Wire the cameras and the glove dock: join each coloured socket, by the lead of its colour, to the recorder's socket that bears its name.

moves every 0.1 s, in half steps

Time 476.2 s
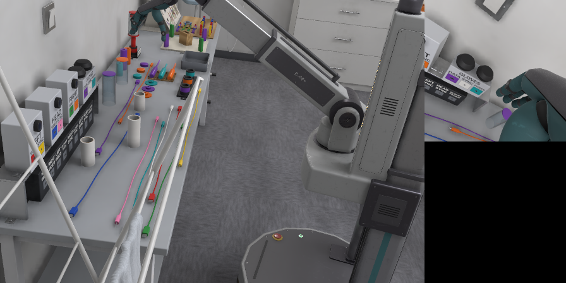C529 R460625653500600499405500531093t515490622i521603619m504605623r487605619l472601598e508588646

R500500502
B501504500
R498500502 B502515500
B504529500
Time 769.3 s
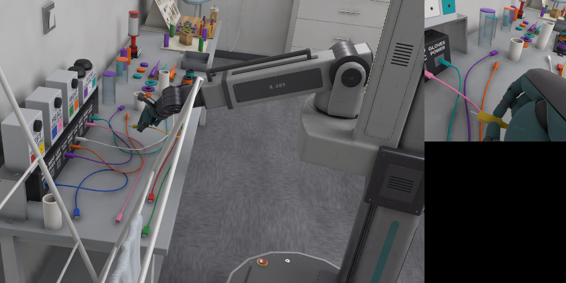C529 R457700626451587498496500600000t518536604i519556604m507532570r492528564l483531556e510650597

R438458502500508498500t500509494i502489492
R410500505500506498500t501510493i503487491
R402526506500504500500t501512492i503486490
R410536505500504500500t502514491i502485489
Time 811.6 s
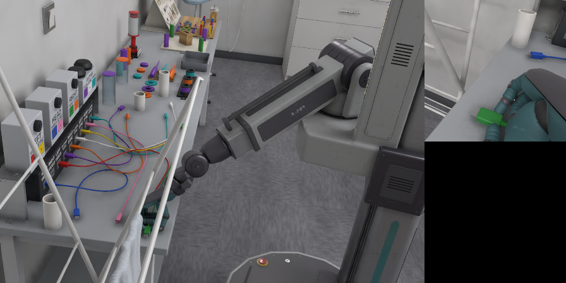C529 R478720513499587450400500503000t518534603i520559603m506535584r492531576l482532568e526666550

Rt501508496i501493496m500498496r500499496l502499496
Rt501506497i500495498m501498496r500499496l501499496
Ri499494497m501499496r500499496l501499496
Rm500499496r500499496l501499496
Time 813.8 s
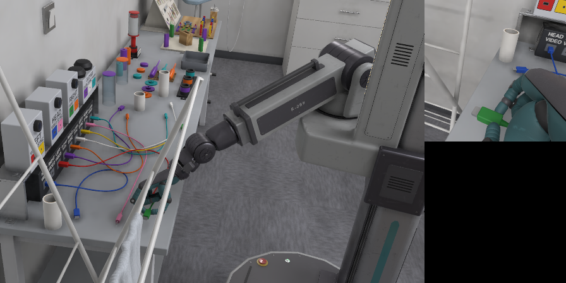C529 R478706515493587451401501516000t518535603i519561604m507532570r492528565l483531557e530654549

R489480508498538498500
R489482508498540500500t500507495i502490495
R491480510498540500500t500509493i502488493
R493478509498538500500t501511493i503486492
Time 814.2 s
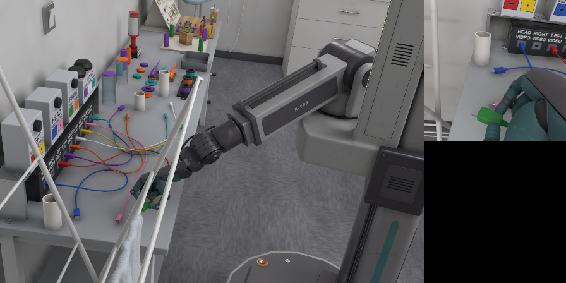C529 R476702516480586453410502543000t518535603i519561604m507532570r492528565l483531557e532650543

R498476511498538498500t501513491i503485490
R502476512498540498500t501515490i504483489
R503474518498540500500t502516489
R502474522498538500500t502516489
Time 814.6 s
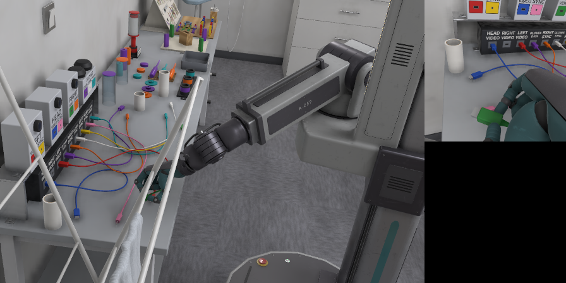C529 R475697518469586459423503564000t518535603i519560603m507532570r492528565l483531557e534646537

R497476533498538498500
R489480542498538498500
R464492551498538498500
R440502553498538498500
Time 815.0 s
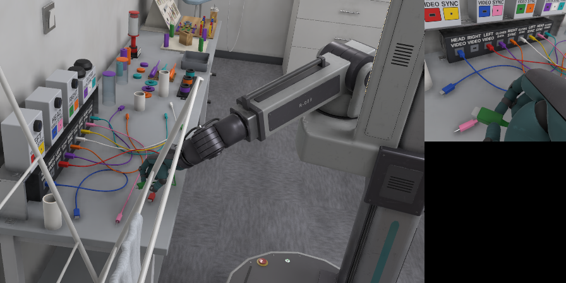C529 R472692527458585469447505584000t518535604i519560603m507532570r492528565l483531557e531643535

R420508554498536498500
R412514557500532498500
R409516560500532498500
R409516560500532500500
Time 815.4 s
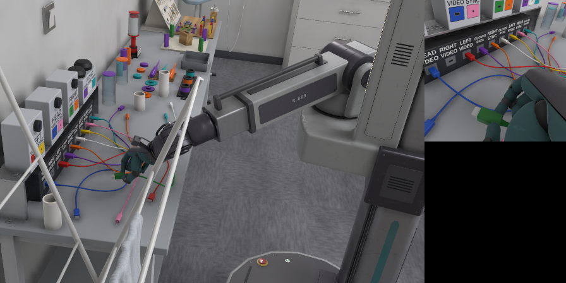C529 R454695540453586479469507595000t518535604i519560603m507532570r492528565l483531557e511645536

R409518560498532500500
R408518558498530500500
R410518556500528500500
R411522551500526500500
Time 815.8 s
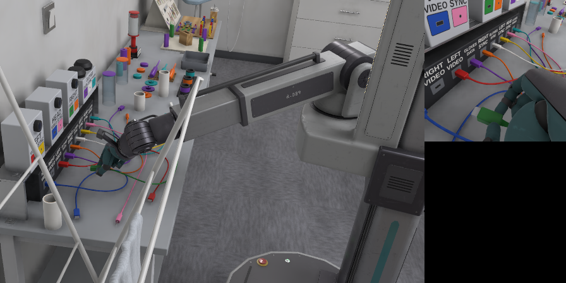C529 R435699552449585489491508599000t518535604i519560603m507532570r492528565l483531557e489649540

R421526540500520500500
R436528529500514500500
R444534517
R447538511500502500500t501512491i503487493r500500498
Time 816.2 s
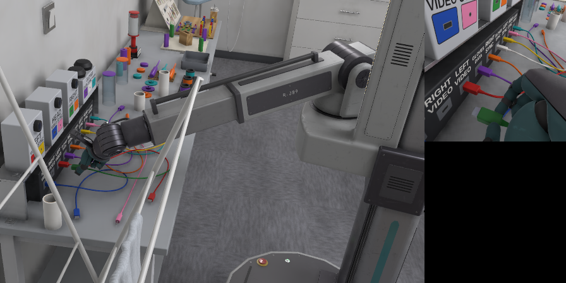C529 R422704558449586494502508600000t518535604i519560603m507532570r492528565l483531557e471655542

R452536506t501509493i502491495m500500499l500500499
R462532504t501511492i502489494
R478518504t500506494i501492496
Rt500505495i501493497l501500501
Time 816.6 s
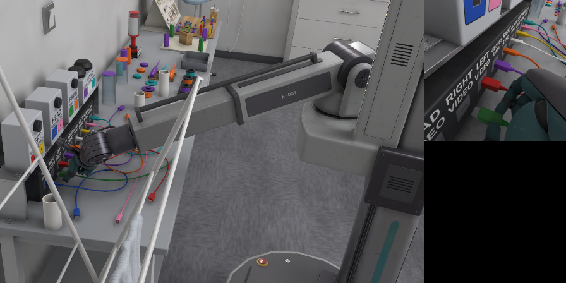C529 R412711559449586495502508600000t518535604i519561604m507532569r492528563l483531556e463661542

R498498502
hold
hold
R500500502
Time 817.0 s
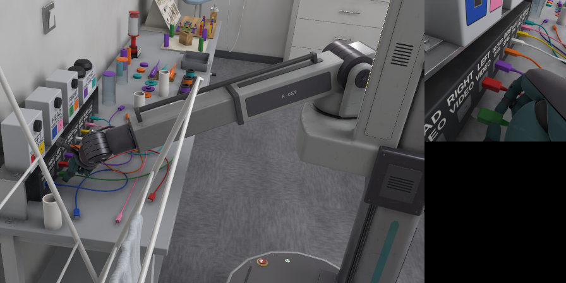C529 R412711560449586495502508600000t518535603i518561605m507532569r492528563l483531556e463661542

R496500501498504502500
R490500500495508507500
R486500500495508507500
R488502502497506505500
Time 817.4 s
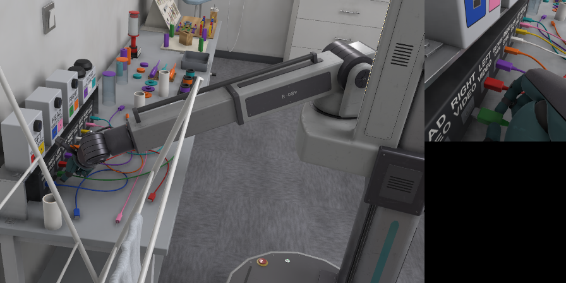C529 R410711559446584495506510599000t518535603i518561604m507532569r492528563l483531556e462661541

R488500502
R488500502
R490500502
Rt501506495i502491495m500500501
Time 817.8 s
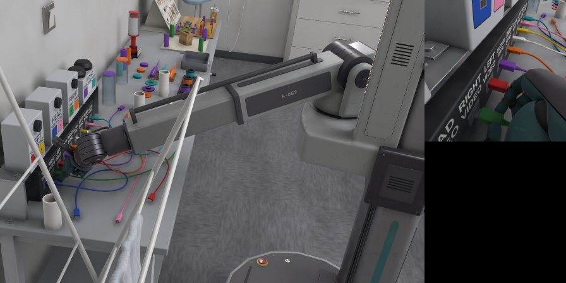C529 R408712559445583495508511599000t517535603i518561604m507532569r492528563l483531556e460662541

Rt501508495i502489494
Rt502510493i503487492
Rt503515492i504483489
R496500501496500501500t504522485i505476481r499501500l501500502
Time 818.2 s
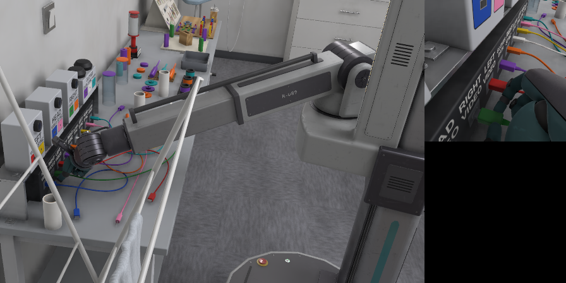C529 R408712559445583495508511599000t517535603i521561604m507532570r492528563l483531556e460662541

R494500501492502501500t505528480i505473476
R492500501492502501500t505528478
R488500500494502499500i507473476r500500498l500500501
R488500500
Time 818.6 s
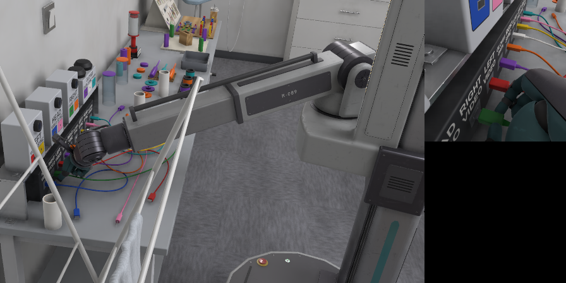C529 R408711559444582492509515598000t516536603i519560603m507532570r492529565l483531557e459661542

hold
hold
R486502500
R482502501
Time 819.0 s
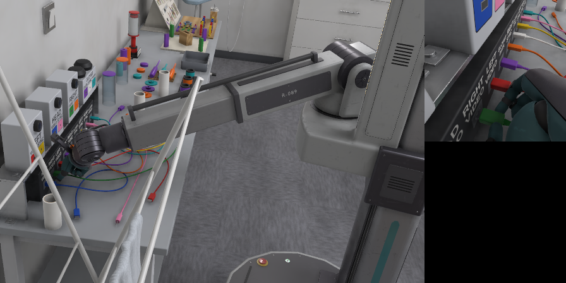C529 R407711559444583492510516598000t515537603i519561604m507532570r492529564l483531557e458661542

R480502501
R478502500
hold
R486502500
R486502500500498500500
hold
